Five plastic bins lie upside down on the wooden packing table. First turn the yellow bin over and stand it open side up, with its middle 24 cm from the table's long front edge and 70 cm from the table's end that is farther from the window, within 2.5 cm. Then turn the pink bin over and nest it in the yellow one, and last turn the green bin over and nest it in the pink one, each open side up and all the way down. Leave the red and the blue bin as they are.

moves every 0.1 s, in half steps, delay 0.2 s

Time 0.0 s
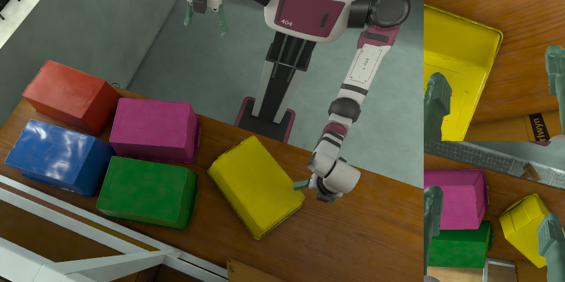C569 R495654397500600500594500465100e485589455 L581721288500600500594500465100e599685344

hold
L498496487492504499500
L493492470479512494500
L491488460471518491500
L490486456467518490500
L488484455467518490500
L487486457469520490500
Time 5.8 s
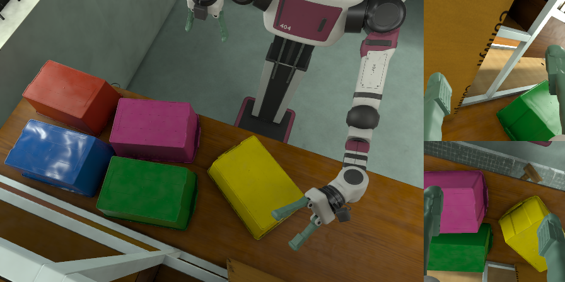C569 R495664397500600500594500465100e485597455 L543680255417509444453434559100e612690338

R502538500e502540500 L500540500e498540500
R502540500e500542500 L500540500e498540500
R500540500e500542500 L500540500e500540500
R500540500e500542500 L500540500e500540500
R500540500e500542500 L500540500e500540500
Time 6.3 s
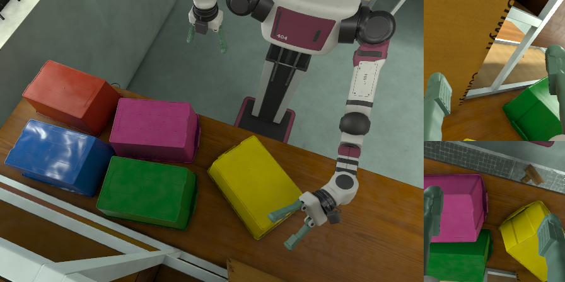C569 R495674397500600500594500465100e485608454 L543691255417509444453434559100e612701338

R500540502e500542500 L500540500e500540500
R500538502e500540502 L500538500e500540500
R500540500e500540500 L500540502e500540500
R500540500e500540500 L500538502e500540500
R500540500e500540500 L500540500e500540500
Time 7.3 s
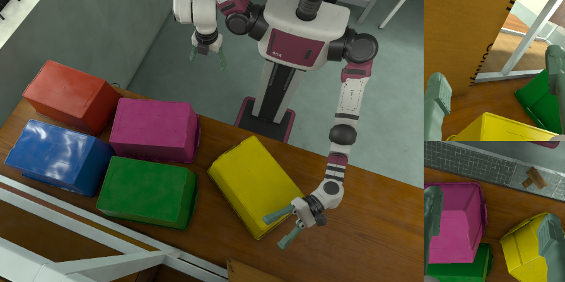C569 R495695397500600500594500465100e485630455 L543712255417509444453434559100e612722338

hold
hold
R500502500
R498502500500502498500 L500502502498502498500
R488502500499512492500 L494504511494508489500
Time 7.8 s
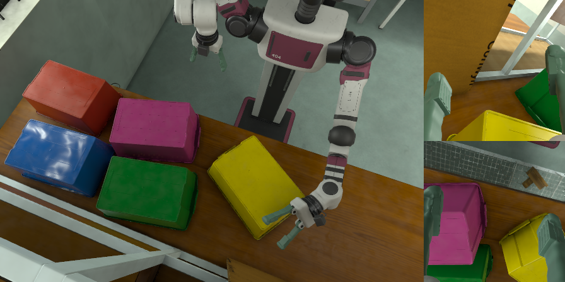C569 R495696397500600500594500465100e485630455 L543712255417509444453434559100e612723338

R476502498497524483500 L486506522489516480500
R470506497496530479500 L481506529488520476500
R468508496498530479500 L483506529488520474500
R468510494500530480500 L487506528488520474500
R471510493500530480500 L491506527486520475500
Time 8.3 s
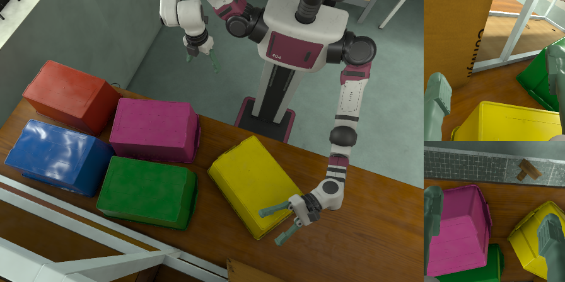C569 R489697396515599496583485446100e472642457 L539714261413519454451448570100e613720337

R471512491500530480500 L491506527486520475500
R470516489500530480500 L491506529488520474500
R468518488502530480500 L492504531488518474500
R466520488502530480500 L494504532488518474500
R468520488500530480500e465582494 L497506530490520474500
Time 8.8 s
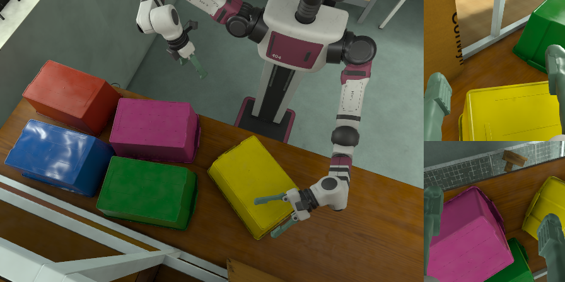C569 R480700393533594489560470425100e461659458 L537715269413536467455470584100e613717335

R468522484500528480500e476568496 L497508530491520472500
R469526482502528480500e495522503 L494508532491520472500
R466524486502530480500e493522505 L494508533492520474500
R466522484502530480500e485564493 L498510536492522474500
R467522480502530480500 L497512538493522472500
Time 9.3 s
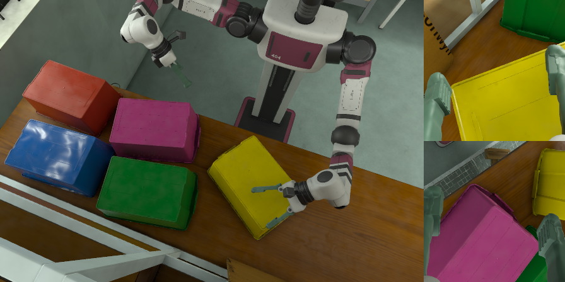C569 R471707389547586479530462412100e456673458 L535717277419555478466488593100e610713334

R466522476502528480500 L497524540492522474500
R466518472504528478500 L499532538494522479500
R469514468504530478500 L502524525496516487500
R469510466503530480500
R470508464503530480500
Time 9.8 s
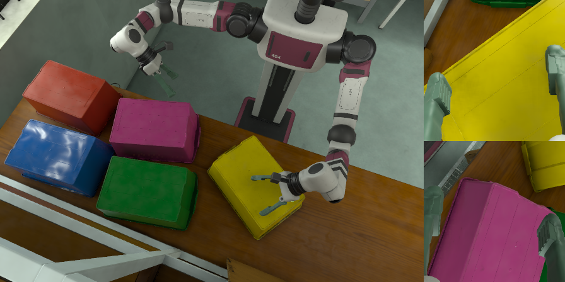C569 R461712382557575466496462408100e453692452 L535723287429569488483500599100e608713334

R468508462503530480500
R467508460504530478500
R467508456504528478500
R468510454504528478500
R468510452506530479500
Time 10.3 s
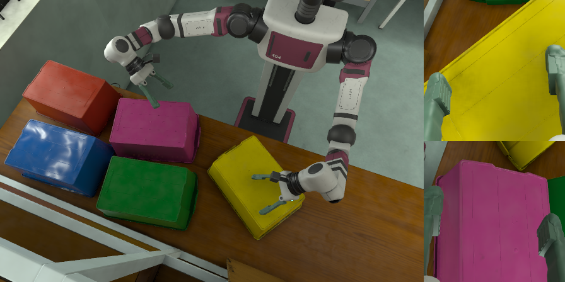C569 R453714372560564453463470412100e453702441 L535723287429569488484500599100e607713334

R468510450506530479500 L502500500
R469512448506528479500
R469516446506528479500
R471520446508530479500
R471524444508530479500
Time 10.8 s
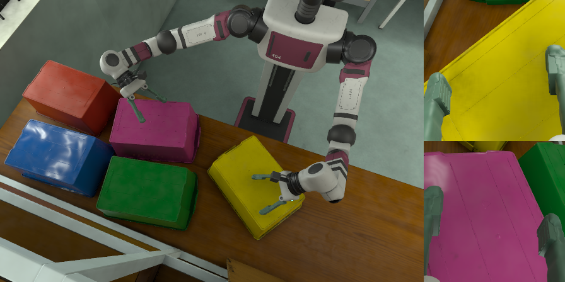C569 R444718358559554441437486424100e454706427 L535723287429569488484500599100e608713334

R475524449507526481500
R483514469504516489500
R494504489
hold
R500498502500502502500
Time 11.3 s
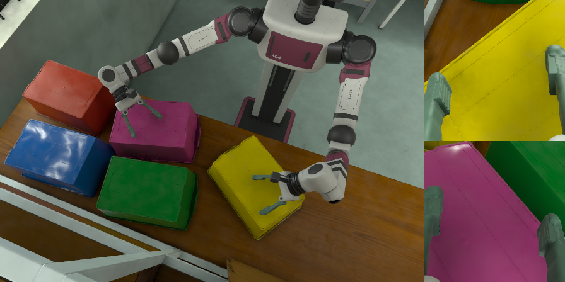C569 R439723347556549434423501436100e456706418 L535723286429569488484500599100e608713334

hold
hold
R500514500 L498514498
R500526500 L496526497
R500524500 L498524500
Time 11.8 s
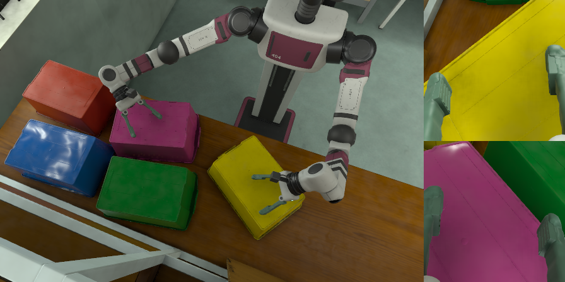C569 R439724347555550433423500436100e456707419 L535724287429569488484500599100e607714334

R501514504 L502516502
R508508526 L518510515500494498500
R518510550 L534510528500486498500
R524510569 L544510538500480498500
R527510576 L545510543502478498500
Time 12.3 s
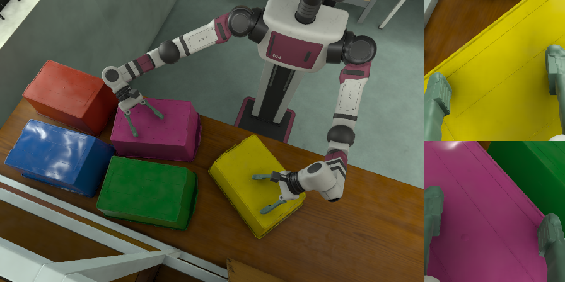C569 R441726352555549433423500437099e456711426 L538727289429569484479500598100e611720337

R526510572 L545510543502478498500
R523510563 L545510543502478498500
R519510552 L546510541503480496500
R517510544 L546510541503480496500
R510510526 L545510543502478498500
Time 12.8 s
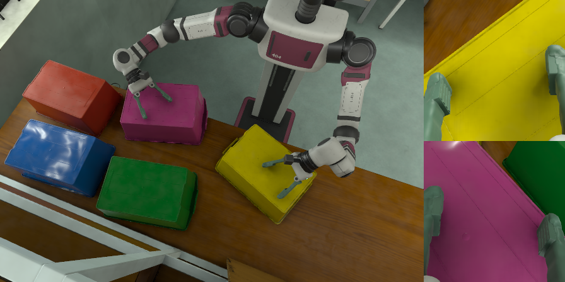C569 R448726370555549432422500437099e456710452 L551727301434568470459500591100e622731343

L545510543502478498500
L543510542503480496500
L543510542503480496500
L543510542503480496500
L542510540503480496500
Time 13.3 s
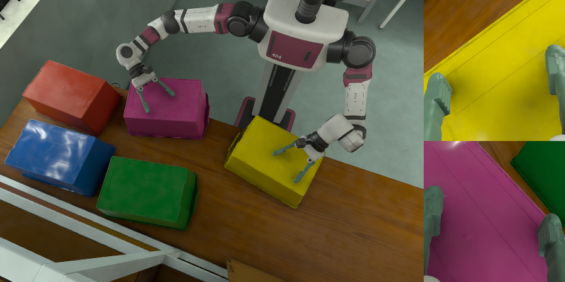C569 R449726374555549432422500437100e456708456 L563727313441568457441500581100e631736347

L538510537502482498500
L534510535502484498500
L531510532505486497500
L526510527505488497500
L516510515502492498500
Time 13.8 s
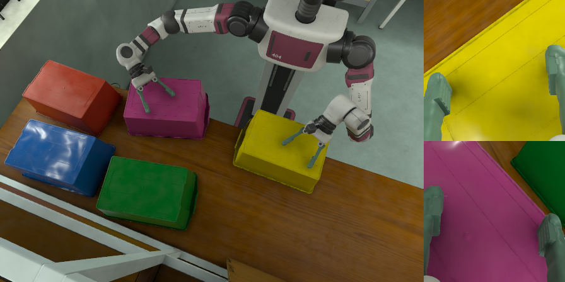C569 R449726374555549432422500437100e456708456 L573727324449568448429500570100e638736349

hold
hold
hold
R498490498502498500490 L500490498505500497490
R500470500500498498490 L506472499507500497490
R505462515496496487460 L529470507515502495460
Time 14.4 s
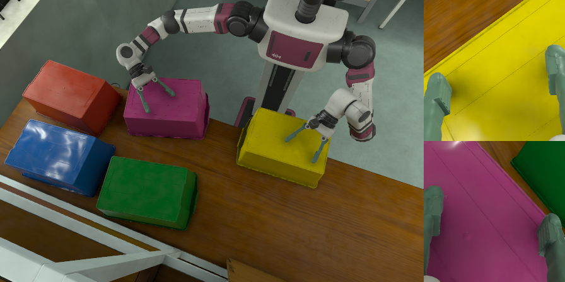C569 R449726374555549433422500437100e456707456 L575727326451569447426500568100e639735348

R514470537493492472460 L559482523528504489460
R518472548488492465460 L575484534535504486460
R518474548486492463460 L576484540537504486460
R516478548488492463460 L570490543537502486460
R512480547488492463460 L563498546539502487462
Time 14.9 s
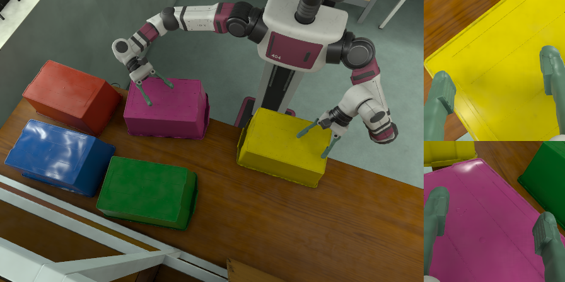C569 R452718381567533433427512433087e457706461 L588721331456583464428491569082e655715342

R512482549488494465464 L560506549539500489500
R511484551486494465500 L556512553539498489500
R513484553486494465500 L551518554539498489500
R509484552486494465500 L545524553539498489500
R507486552486494465500 L537534553539496489500
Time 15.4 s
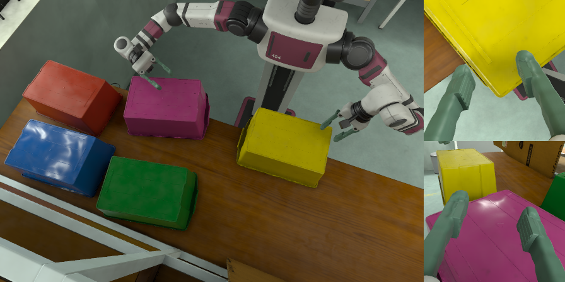C569 R455713395576500435437526426045e461709469 L604721344466594496426476563039e670706350

R507490554486496463500 L533544553538494491500
R505492554486496463500 L530550548536492492500
R507496554486496465500 L529552544536488492500
R507506550486498465500 L524552535536484494500
R508514546486500465500 L520552526533480496500
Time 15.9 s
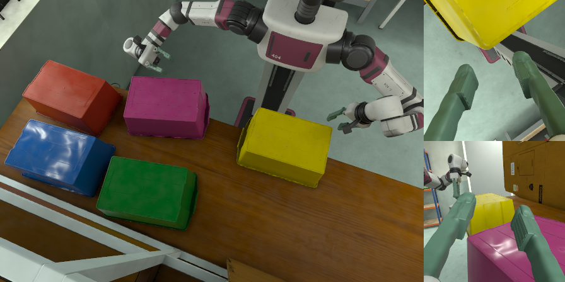C569 R456710409573467440451535420040e466714476 L613732358473592527420462547039e677714360

R507520540486500465500 L517550521531478495500
R508524536486500465500 L514546523531478495500
R507528530486502463500 L510544526531478497500
R507532528488502463500 L503546527529478499500
R506534525488502465500 L497544528528478501500
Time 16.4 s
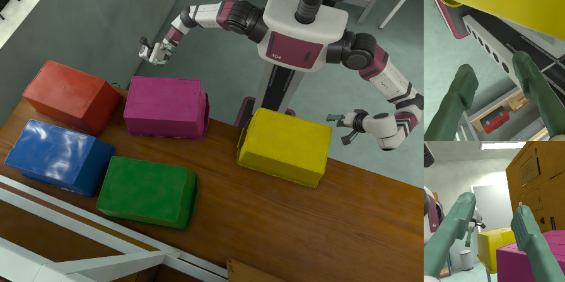C569 R458715421556437446463539416040e477728480 L618746365468581550412455517039e679724373

R504536521488504467500 L495542528530478503500
R501538518488504465500 L493542527530478505500
R501538518488502465500 L491542527530478505500
R499540518488504465500 L491540527530478505500
R497542518488504465500 L491538527529478507500
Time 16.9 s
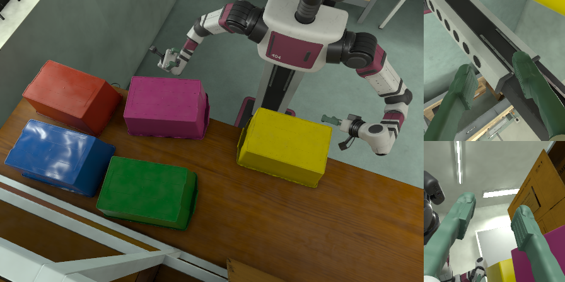C569 R459724427529416454474540412040e491741479 L617758373454563562414452485039e677735387

R497546516486504465500 L490538525529478509500
R495548515486504465500 L486536522529478509500
R494550513488506465500 L480534521531480510500
R494552511488506465500 L476532520530480511500
R492556511486504465500 L471528517528480511500
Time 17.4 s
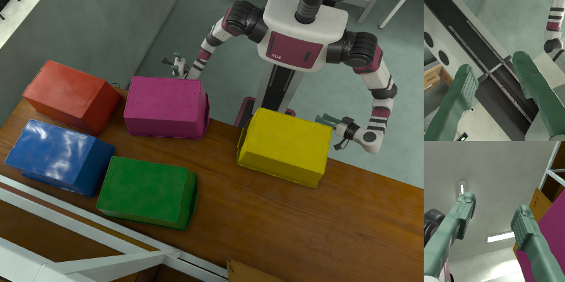C569 R458737432497406465483535408040e503751473 L614768380436540566424454453039e670744399

R491558506486504467500 L467524514528480511500
R489558502486506467500 L458520507530482511500
R489558496486506465500 L452518498532482512500
R487560481486504465500 L445512488530484511500
R484560467486504465500 L442506484530486511500
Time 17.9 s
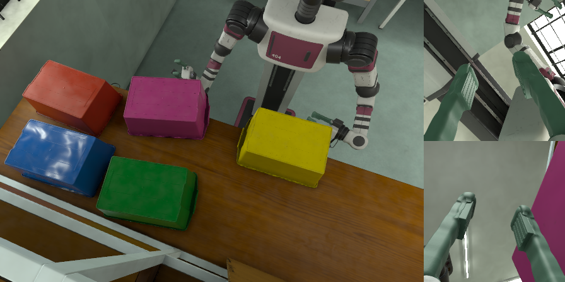C569 R456753434465409478488527404040e512757464 L604775383421512560440464428039e658753406

R481556446484506465500 L439502477532486512500
R479550425484506467500 L439498475532486514500
R476542408483504469500 L440494471532486514500
R476532408483502471500 L439492469532486514500
R486516443489502480500 L439490469534488514500
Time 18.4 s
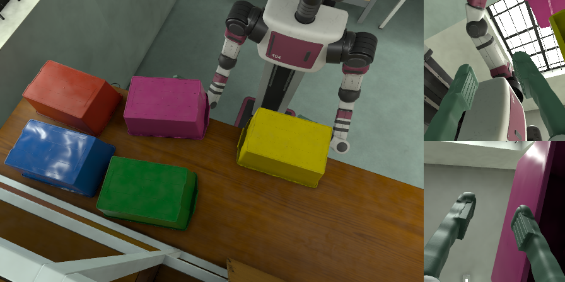C569 R451768420437422493491516402040e514761444 L588776378414484548454482413039e642759404

L440486469534488514500
R500500502 L442484469532488514500
L446486472530488511500
L467492482519494507500
L489498492506498501500
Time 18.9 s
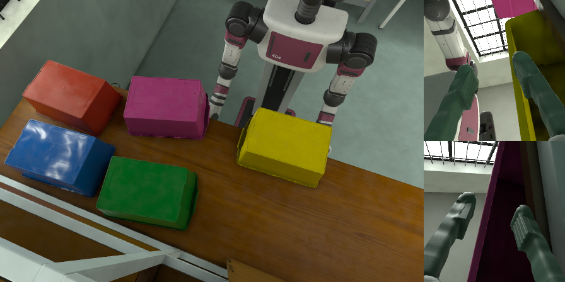C569 R449771410429430499491510401040e515761438 L572773369413459529465506406039e627761401

hold
hold
hold
hold
R498482500 L507498497504496513500
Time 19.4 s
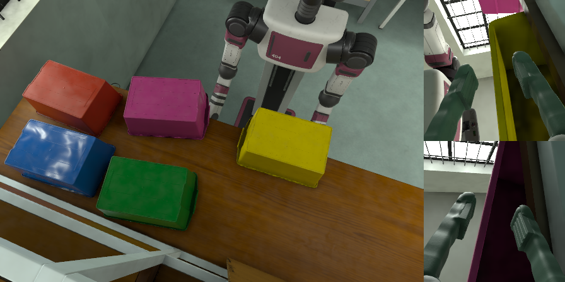C569 R449771410429430499491510401040e515761438 L569772368414457525467511406039e626762401

R498462498500498500500 L515494495508492524500
R500452500 L513476494508494522500
R500452500 L509460494505498515500
R500454500 L507452493502498511500
R500456498 L507452493502498511500
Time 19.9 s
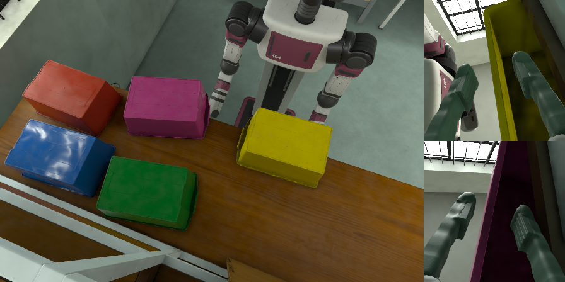C569 R448763409429430499492510401040e518761447 L571769366420444520469511406039e624762401

R500472498 L507452493504500511500
L507456493504500511500
R500500500 L505472497
hold
R500500500500498500500
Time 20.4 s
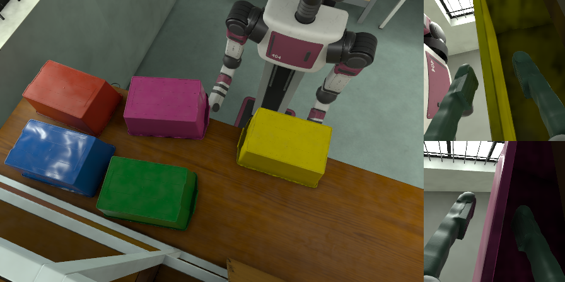C569 R448756409429430498492510401040e520761451 L573756365425436518469511406039e623762406

hold
hold
R500500500500500500460 L500500500500498500460
hold
hold
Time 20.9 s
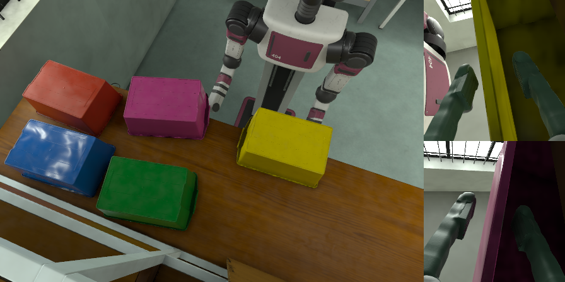C569 R448756409429430498493511401040e520761452 L573756364425436517469511405039e623762406

hold
hold
hold
hold
hold
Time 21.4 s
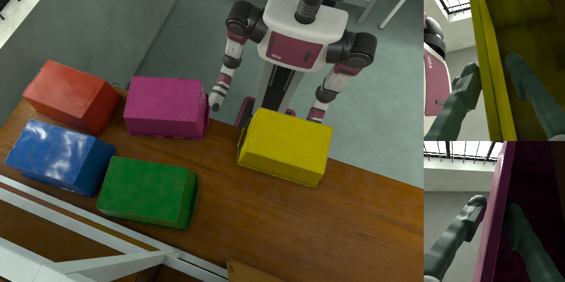C569 R448756409429430498493511401010e520761452 L573756364425436517469511405017e623762406

hold
hold
hold
hold
L500492500
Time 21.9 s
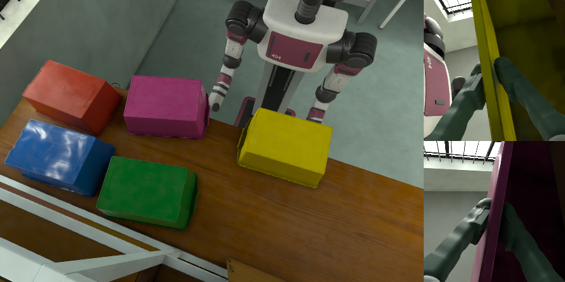C569 R448756409429430497493511401001e520761452 L573756364425436516470512405002e623762406

L500468502
L504444503496500501500
L521438506486498501500
L541444507475496502500
L557456508467496500500
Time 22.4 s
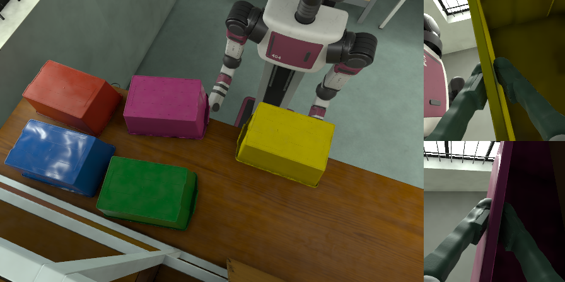C569 R448756409429430497493511401001e520761452 L575747365424438518470508405001e626761410

L565466510463496502500
L567472512461496501500
L565472512461494501500
L559472509462494499500
L556472504462496499500
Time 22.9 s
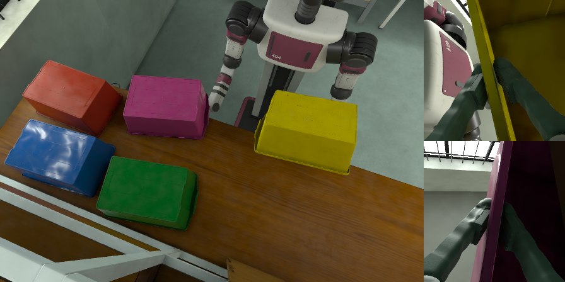C569 R448756409428430497493511401001e520761452 L592737367422448534475477406001e644759407

L551472499462496499500
L544474494461496501500
L535476486463496502500
L528478479464494500500
L523480474462494499500
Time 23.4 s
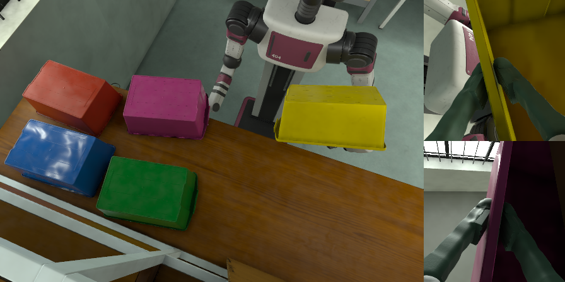C569 R448756409428430497493511401001e520761452 L605730366419463547478445419001e662751399

L518482469462496499500
L511486463464496500500
L503490460463496502500
L496492457463496502500
L488496451463494502500
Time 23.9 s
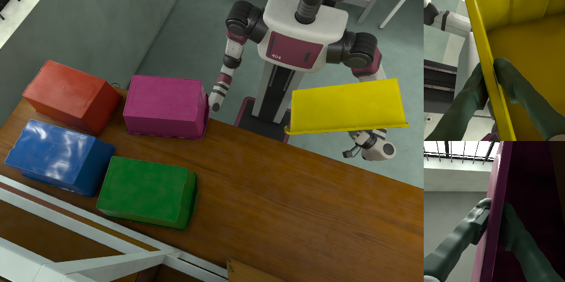C569 R448756409428430497493511401001e520761452 L609726357417483553481419444001e670742385

L483500448463494502500
L479502447463496502500
L475504449465496502500
L471504448465494504500
L469504448463494504500
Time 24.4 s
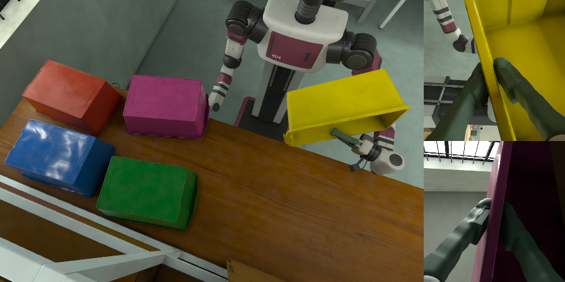C569 R448756409428430497493511401001e520761452 L605727342415501553484404476001e665739370

L465504447463494502500
L463506447464494500500
L461504446465496502500
L457502446465496502500
L457502446465494502500
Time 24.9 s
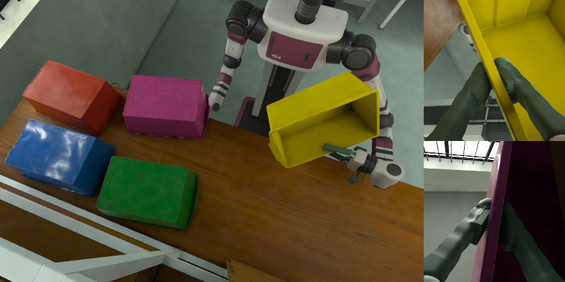C569 R448756409428430497493511401001e520761452 L595729327413518546485402511002e656735358

L455500445465494500500
L455498445464496500500
L453496445464498500500
L453496445466498498500
L451494443466498498500
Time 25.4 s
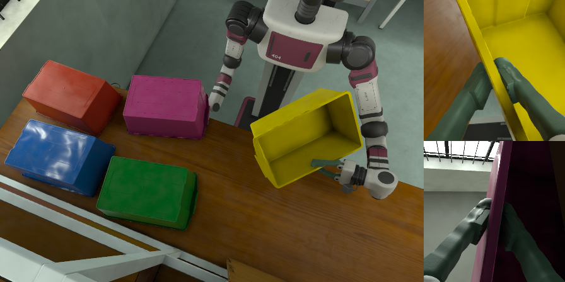C569 R448756409428430497493511401001e520761452 L582729312412534534484413546002e646731347

L451490443466498498500
L454486441466498496500
L452484441465500494500
L451480443465500494500
L451478445467500492500
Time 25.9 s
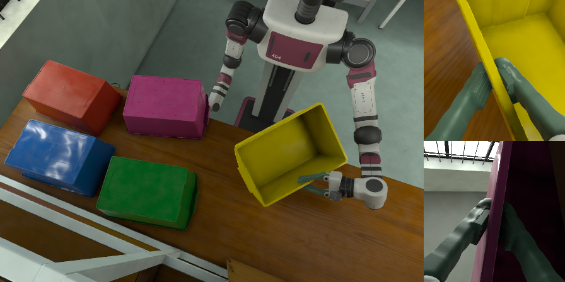C569 R448756409428430497493511401001e520761452 L569727295414548519480436574002e633722338

L451474445467500492500
L451472447467500492500
L452470449465500490500
L452470451465500490500
L451468453467500490500
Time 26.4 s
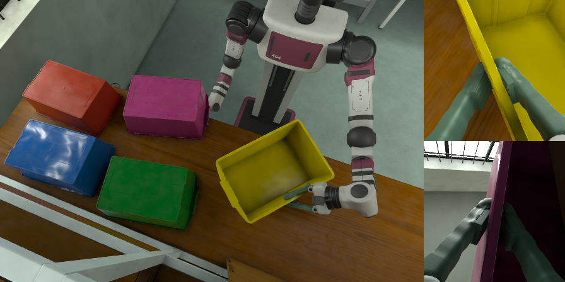C569 R448756409428430497493511401001e520761452 L555721280420560501476467591002e620709331

L455468457469500490500
L474478475481500495500
L493490495
R502498502
hold
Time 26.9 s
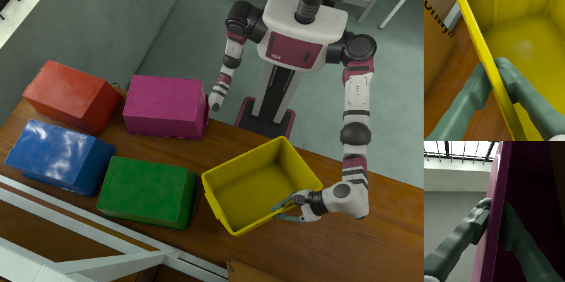C569 R448756409428430497493511401001e520761452 L546715271425564487476491597002e612699329

hold
hold
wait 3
L500522500504500499500
L498546498505498495500
L498558498
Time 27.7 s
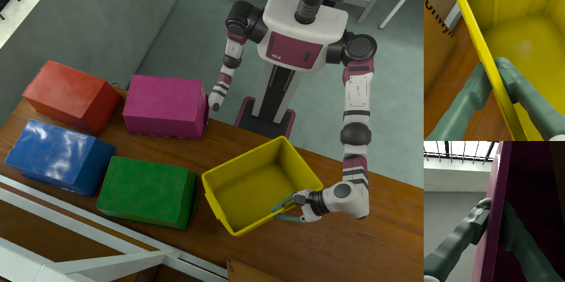C569 R448756409428430497493511401001e520761452 L546717271425565488475490596002e612699329

L500558500502500498500
L501550504
L501540504
L502532502
L502526502
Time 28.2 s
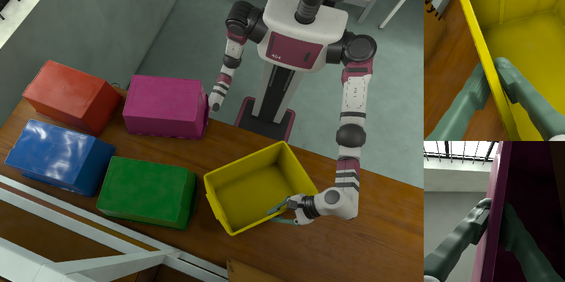C569 R448756409428430497493511401001e520761452 L546733271426567489475488596001e611705331

L502516500
hold
hold
R500470502 L500502498494500499540
R502440500499500504500 L500500498494500499540
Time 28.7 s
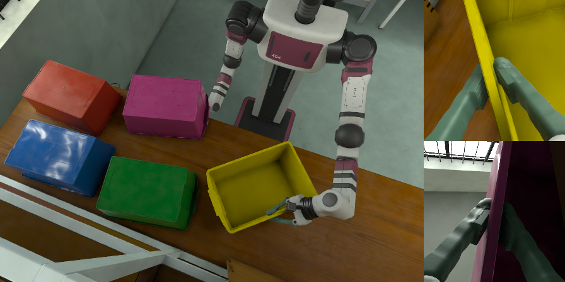C569 R448756409428430497493511401001e520761452 L546735271426566490474486596001e610705331

R514418499498500512500 L500494500494500499540
R527406495496498524500 L500488500496500499540
R540404491494498532500 L502488500498500500540
R547410488496500536500 L502486498498500500540
R551412487497500538500 L500482498498500500537
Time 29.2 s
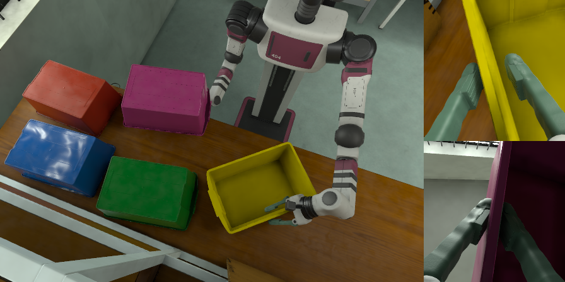C569 R453735408439421497492510401001e522760457 L546734271426567489474488596033e611706331

R551414487497500538500 L502472500
R553418487495500538500 L509448497
R553420487495500538500 L520428489498496500500
R553422485495500538500 L549438474496490497500
R556426482495500538500 L578460461494486497500
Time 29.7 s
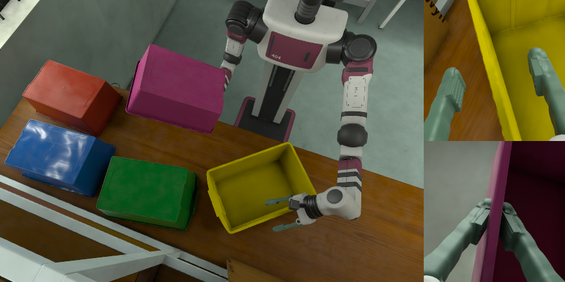C569 R467712404471404498489506401001e519760455 L548723270427567487473490596070e612701330

R557432478496500536500 L591470455494484497500
R556438473496500536500 L593472456494484497500
R552444469494500535500 L592470460493482495500
R549452464494500535500 L592468463491482494500
R545460461494502535500 L593470466491482496500
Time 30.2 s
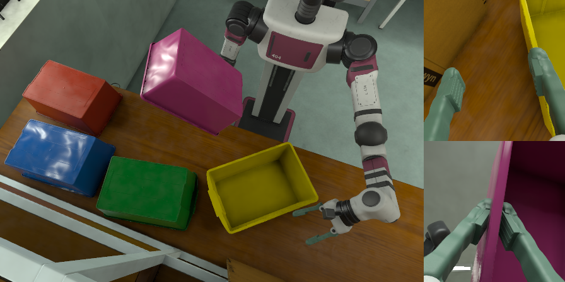C569 R483694397507400500489499401001e511760447 L571713258432568472459496591070e624694328

R546464457494502535500 L595470466492480497500
R547468453494502535500 L597470468493480495500
R547470453492502535500 L592470474493482495500
R545474453494502533500 L555482485494488497500
R543478453494502533500 L517494497
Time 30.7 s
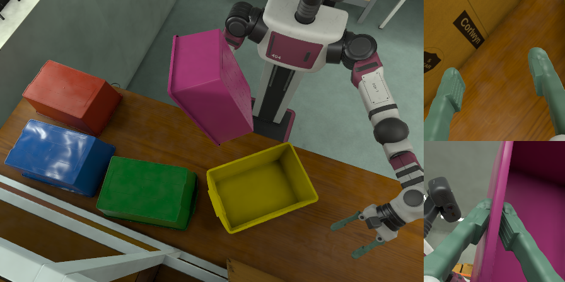C569 R496685384542409505490490401001e500757432 L597705250441568456443505582070e636689329

R541484452494502535500 L500500500
R539486454496502536500
R541488454496504534500
R543490455496504534500
R540492456496504534500 L502498502
